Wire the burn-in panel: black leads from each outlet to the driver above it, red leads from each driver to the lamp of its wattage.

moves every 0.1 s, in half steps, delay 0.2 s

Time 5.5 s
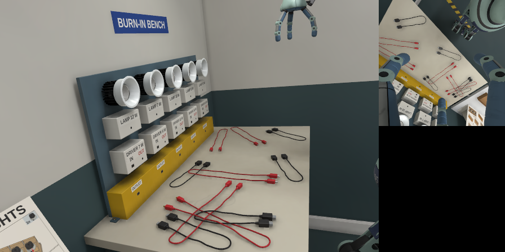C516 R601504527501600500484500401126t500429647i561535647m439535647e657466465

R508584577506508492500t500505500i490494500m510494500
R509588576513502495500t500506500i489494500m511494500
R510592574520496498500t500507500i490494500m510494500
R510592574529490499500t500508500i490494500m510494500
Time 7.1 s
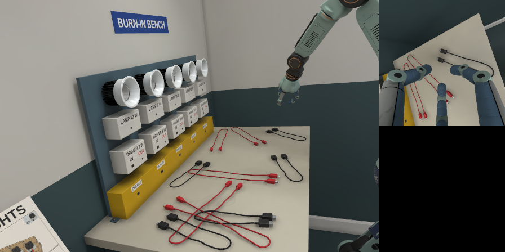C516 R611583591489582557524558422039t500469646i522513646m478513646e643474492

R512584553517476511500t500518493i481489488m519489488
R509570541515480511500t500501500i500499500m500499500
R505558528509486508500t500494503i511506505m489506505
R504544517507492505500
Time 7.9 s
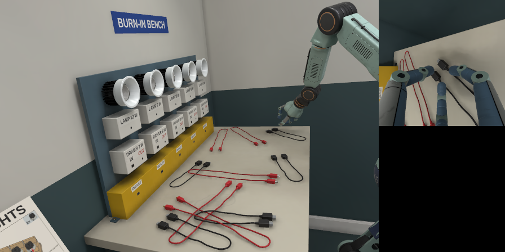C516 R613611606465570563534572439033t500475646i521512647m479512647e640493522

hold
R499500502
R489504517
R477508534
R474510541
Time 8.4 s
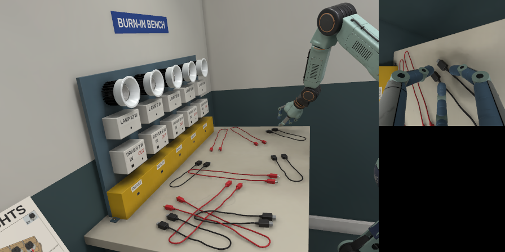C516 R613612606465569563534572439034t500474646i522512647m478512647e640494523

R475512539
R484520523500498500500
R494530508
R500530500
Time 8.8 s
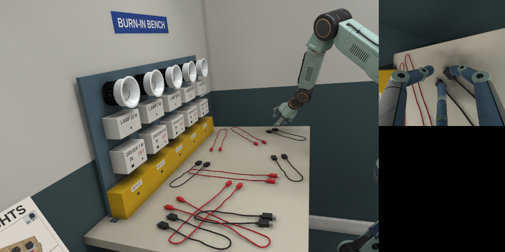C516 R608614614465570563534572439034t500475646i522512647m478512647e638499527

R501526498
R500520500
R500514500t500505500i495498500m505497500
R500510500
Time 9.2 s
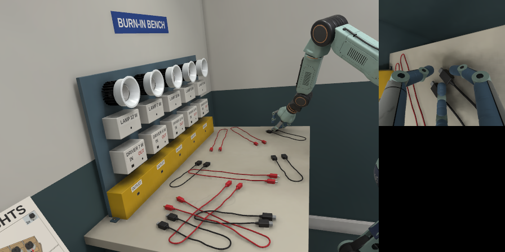C516 R607620615464570562535572440034t500475646i522512647m478512647e636503530

R500508500i495497500m505497500
R500508500t500505500i495498500m505498500
R500508500i495498500m505498500
R500510500t500505500i500502500m501502500
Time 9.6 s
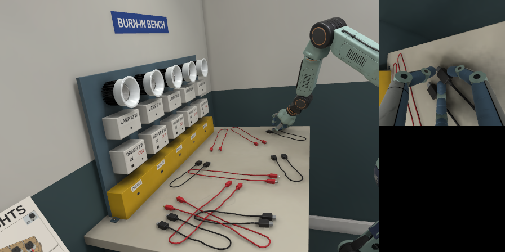C516 R607622615464570562534572440026t500479646i518510647m482509647e636505531

R500510500t500505500m500503500
R499512502t500505500
R500512500t500505500
Rt500503498i495502499m506501499
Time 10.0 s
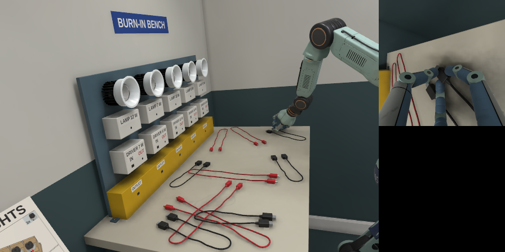C516 R607623615464569563534572440017t500485646i517505646m484505646e636505531

Rt500512493i483495492m517495492
Rt500520487i473490483m527490483
Rt500521487i471489481m529489480
R502502501
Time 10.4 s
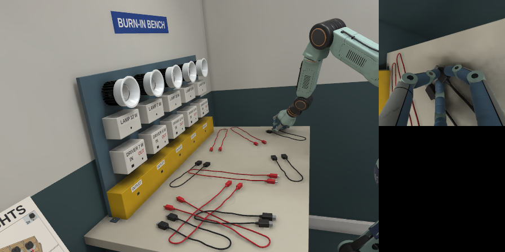C516 R607623615464569563534572440014t500488646i516504645m485504645e636506532

R502492501
R500474500t500517490i471489481m529489480
R500456500t500513492i471489480
R501444498
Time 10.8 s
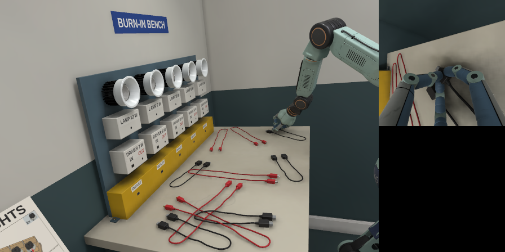C516 R607622615464569563534572440009t500494643i515504645m486504645e636505531

R500442500
R499462502
Rt500512493i470489479m530489479
R500498500
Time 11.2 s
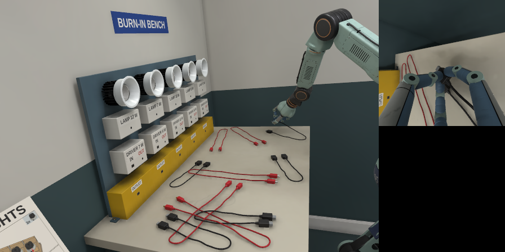C516 R607612615465570563534572440009t500494643i515504645m486504645e638498526

hold
R498496499
R484484497504498502500
R466466492506494502500t500511493i469490478m531490478
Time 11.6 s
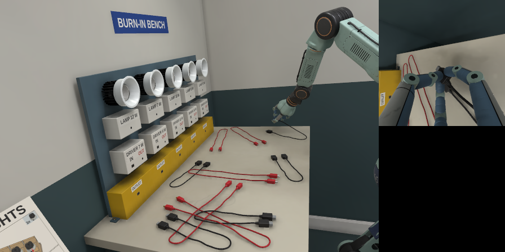C516 R607610615465570562534572439009t500494643i515504645m486504645e638497525

R443456487507490505500
R421456482507486505500
R400468479507482505500
R387482480504476506500t500510494i468490478
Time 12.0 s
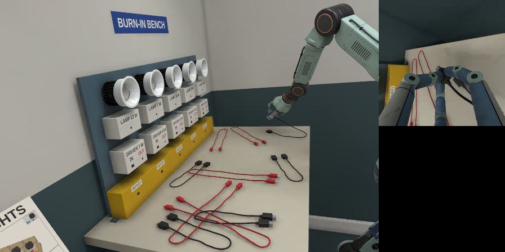C516 R597602613459566563536575445009t500494643i515505645m486504645e637494521

R380498482500470506500
R381510482498468506500
R381520484496468505500
R379528488495466502500t500509495m532491478
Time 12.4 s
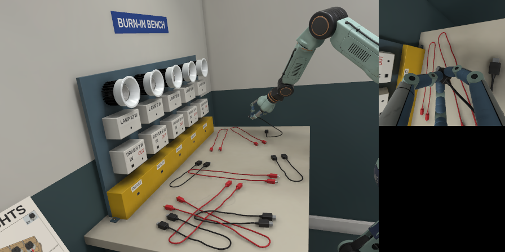C516 R572599609446563555543577453009t500494643i515505645m486504645e630496519

R379532494496466500500
R383534500498468499500
R394532503502474501500i468491478
R407528509506480502500t500509496
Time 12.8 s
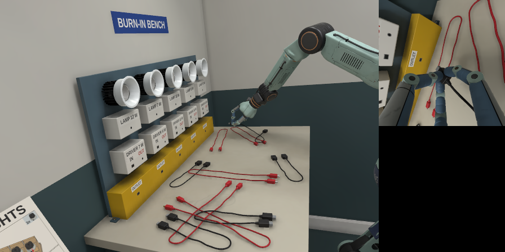C516 R548604607435564540552576461009t500494643i515505645m486504645e622508524

R425522512507486503500t500508496
R444518513507490505500
R462512512505494504500i467491477
R476508510503498503500m532491477
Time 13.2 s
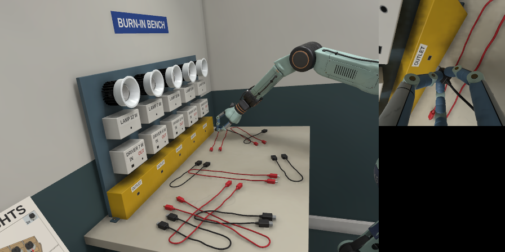C516 R526611609429563531557578473009t500494643i515505645m486505645e614524529

R489504506t500507496
hold
R499500502502500501500
hold
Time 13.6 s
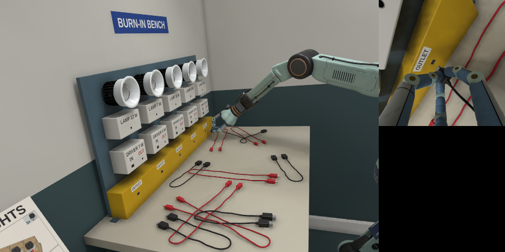C516 R522612610427561531556579476009t500494643i515505645m486505645e612531530

Rt500506497
hold
R495502502m533492477
R488502503500498500500i467492477
R485502505t500505497
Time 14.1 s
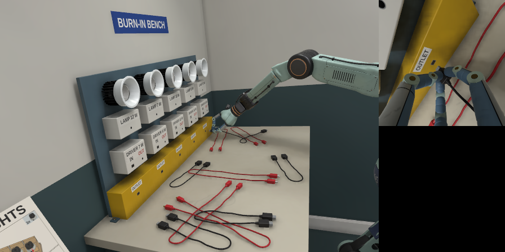C516 R522612610427561531556579476009t500494643i515505645m486505645e612531530

R485500505500498500500
R487500505t500505498
R489500506
R490500504499500502500t500505498m533492476
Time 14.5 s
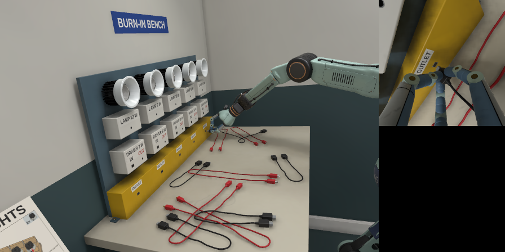C516 R519613611427561530556579477009t500493643i515505645m486505645e611535531

R488500503i466492476
R490500504t500504498
R490500504
R487502505
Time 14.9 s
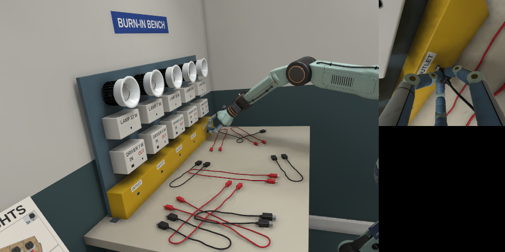C516 R516613612426561530556579477009t500493644i515505645m486505645e611539531

R484504506t500503499m534492476
R482504506
R480504507
hold
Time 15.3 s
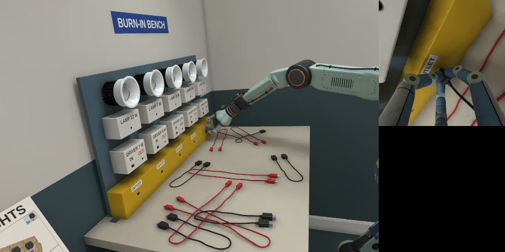C516 R515613613426561530556579477009t500494643i515506645m486506645e611542532

Rt500513490i473486481m528486480
hold
Rt500513491m528486481
Rt500512492
R493506501t500511493i472487481
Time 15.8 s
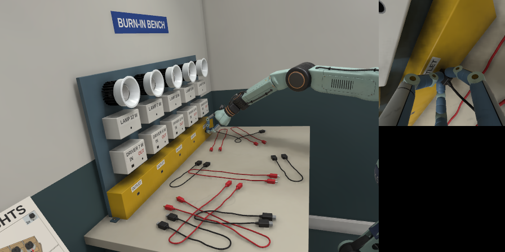C516 R514613614426561530556579476008t500496641i515506645m485506645e610544532

R501504498
R506502496t500507496i482492490m519492490
Rt500502499i496499499m504499499
Rt500499499i501502500m499502500
Rt500498499i502502500m498502500
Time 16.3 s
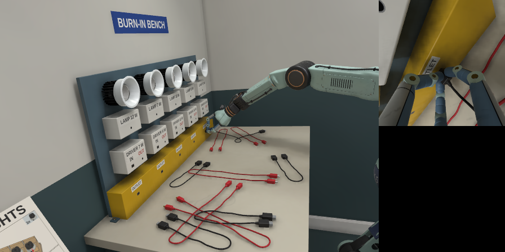C516 R514613614426561530556580477008t500495642i515505645m485504645e610542532

R501502498
hold
R503498499t500490502i504505500m495505500
R507496499t500484504i506507501m496505501
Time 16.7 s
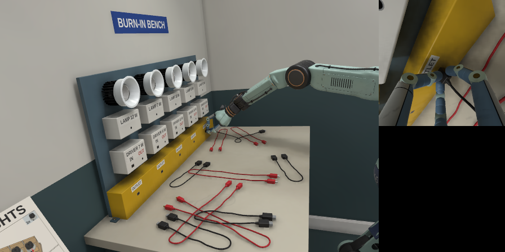C516 R514613613426561530556580477014t500492642i518506645m483506645e610542532

R513494495t500484504i506507501
R521490492t500491503i501503501m498503501
R528486490
R539482486
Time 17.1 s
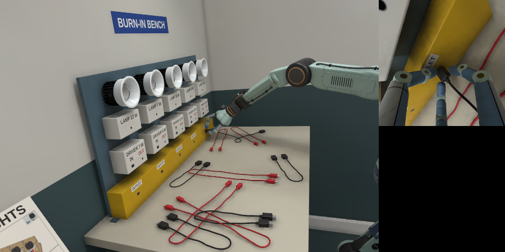C516 R516612612426561530556580477031t500479645i523512646m480510646e611539531

R552478481i499499500
R568476472
R566480472
R539490484
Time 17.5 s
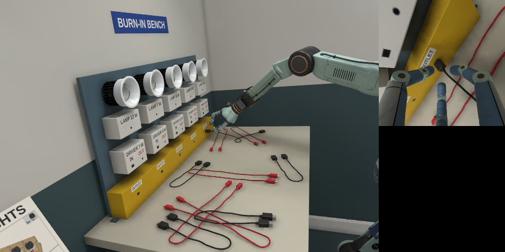C516 R524608609426560530555580477034t500475647i522513646m479512646e614527529

hold
R500504500499500497500
hold
hold
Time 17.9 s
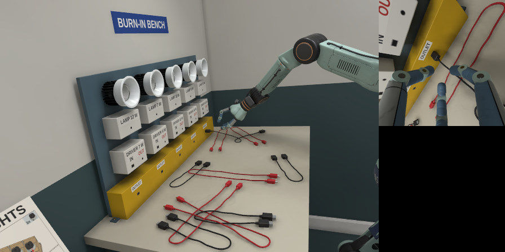C516 R533605605426560530555580477034t500475647i522512646m479512646e617517527

B501500497
B506499485
B514498468
B522496452
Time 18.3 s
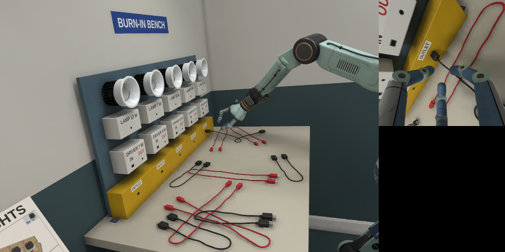C516 R533606606426561530556579476034t500475647i522512646m479512646e617517527

R496502500 B526495442
B527495438
B525496443
B520497453
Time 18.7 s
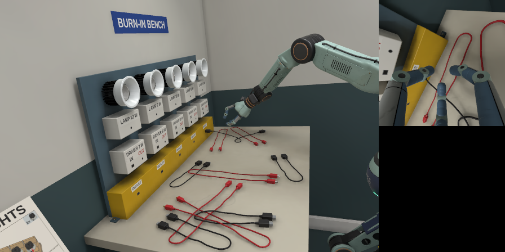C516 R545606624431561539552579469034t500475647i522512646m479512646e618517535

B513498468
B505499486
hold
hold
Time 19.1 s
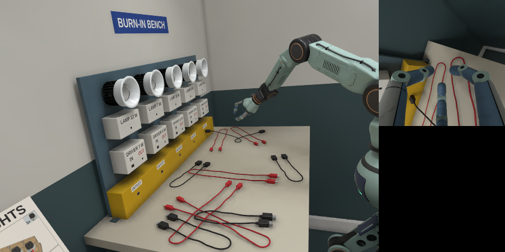C516 R560606642437561548548579462034t500475647i522512646m479512646e620517544

hold
hold
hold
hold
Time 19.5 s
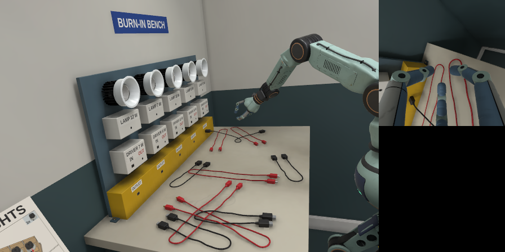C516 R562606643438561549547579462034t500475647i522512646m479512646e620517544

R503480493500506500500t500499500
R504464486498516499500
R505464478493532497500
R508474471490546493500
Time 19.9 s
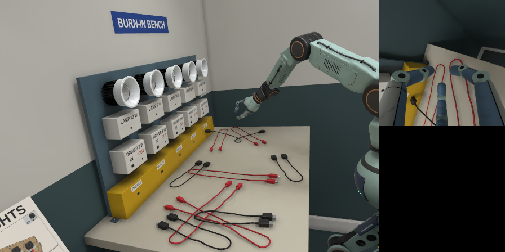C516 R562603642439561551546579460034t500475647i522512646m479512646e620515543

R511482463488558493500
R511490459488564493500
R511496459492568492500
R511500459494568493500
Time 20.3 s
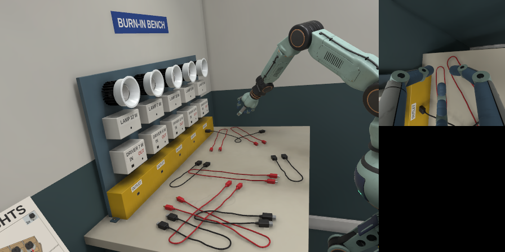C516 R564598636463567564530574440034t500474647i522512646m479512646e616504533

R510502461498568495500
R509506463500570496500
R510508467500570496500
R510510465499570497500
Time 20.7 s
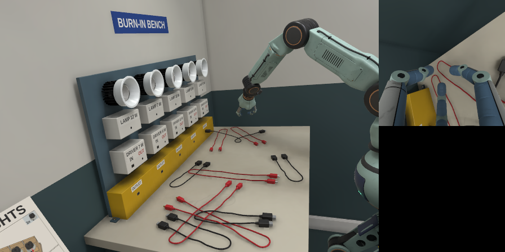C516 R568597628500570572500572430034t500474647i522512646m478512646e608502525

R509512465501568498500
R508514466503568499500
R509518469502568501500
R510522472502568501500
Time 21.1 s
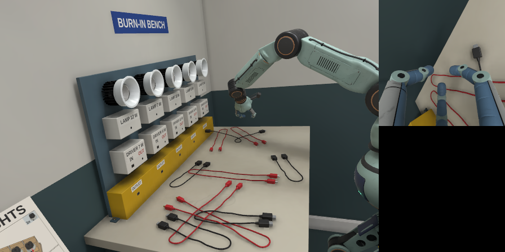C516 R571599621536569563466572440034t500474647i522512646m478512646e599510525

R509526473500562500500
R508528475499554502500
R509532480499542502500
R507536483498530499500
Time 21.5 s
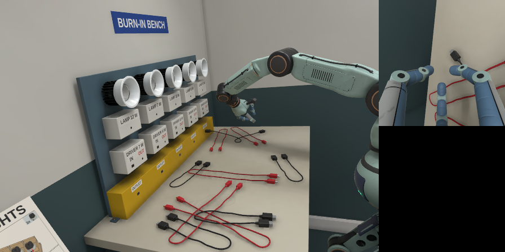C516 R574604614560569540441572463034t500474647i522512646m478512646e592527529

R504532491498516499500
R503524497
R503512499498500499500
hold
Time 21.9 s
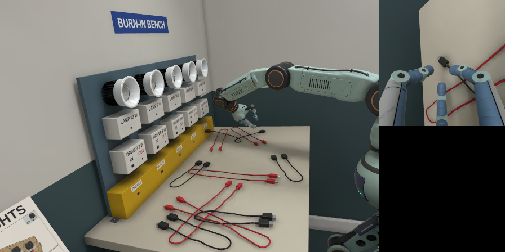C516 R575610611566570528435572474034t500474647i522512646m478512646e590540533

hold
R518506508
R539514516
R548518520
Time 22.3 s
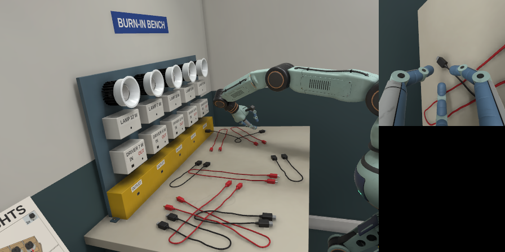C516 R575612611566570527435572473034t500474647i522512646m478512646e590542533

R544518519500498500500
R529522512
R515526506
R506526502
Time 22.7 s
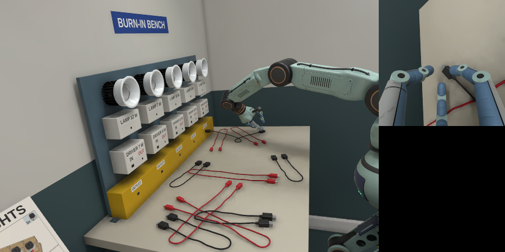C516 R585616615566570528436572473034t500474647i522512646m478512646e594538536

R502520501
R500514500
R500510500t500505500i496498500m504498500
R500506500
